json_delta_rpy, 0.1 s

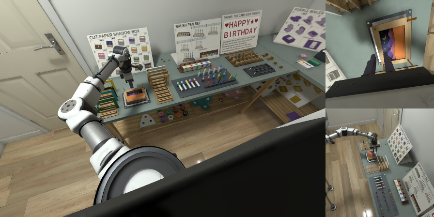R 855 -19 79, 1 -2 -100, -100 2 -1, 22. Base. Camera 238 -24 643, 54 -19 -82, -33 -94 0

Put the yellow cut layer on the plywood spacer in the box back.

{"arm": {"position": {"x": 7.3, "y": 19.1, "z": 14.1}}}
